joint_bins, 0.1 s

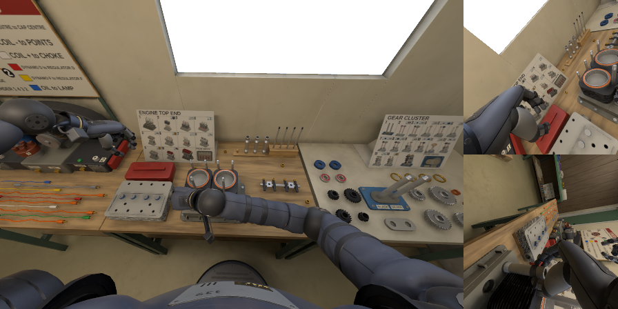R joints 37 6 -78 107 17 -61 -21, 381 181 174, 58 10 -81, -16 99 1, 22, tips 14 26 125, 24 63 126, 6 62 125, -10 42 56, -22 42 51. L joints 118 89 -115 116 90 -55 3, 469 372 352, 0 0 -100, -91 42 0, 24, tips 15 -27 124, 24 -67 125, 6 -67 125, -10 -40 66, -22 -39 59. Torso joints 812. Base. Head 2 49. Camera 128 3 740, 65 2 -76, 3 -100 0

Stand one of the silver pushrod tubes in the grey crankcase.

128 128 128 128 128 128 128 89 128 125 129 128 133 129 128 132 129 128 128 129 128 128 128 128 128 128 128 128 128 128 65 128 128 128 128 128 128 128 128 128 128 128 128 128 128 128 128 128 128 128 128 128
